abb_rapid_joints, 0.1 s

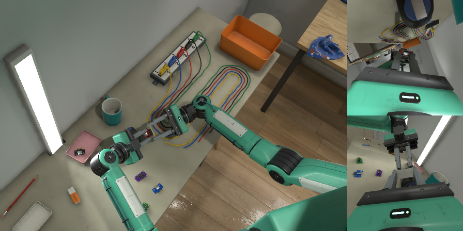R joints 36 -11 -26 45 -91 73 54, 610 193 124, -17 97 -17, 84 23 49, 44. L joints 8 6 15 93 68 -81 -106, 599 225 126, 46 -80 -38, 83 24 50, 23. Torso joints 798. Camera 74 443 1219, 45 -27 -85, -32 -94 13
T_ROB_R: MoveAbsJ [36.0,-10.7,-25.9,45.2,-90.6,72.9,54.3], vmax, fine, tool0;
T_ROB_R: g_MoveTo 43.8;
T_ROB_L: MoveAbsJ [8.4,5.7,14.9,92.8,68.0,-81.3,-105.7], vmax, fine, tool0;
T_ROB_L: g_MoveTo 23.1;
Set_torso [798.4];

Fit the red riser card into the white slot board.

T_ROB_R: g_MoveTo 33.8;
T_ROB_L: MoveAbsJ [8.5,5.8,15.0,92.7,68.1,-81.3,-105.7], vmax, fine, tool0;
T_ROB_L: g_MoveTo 0.1;
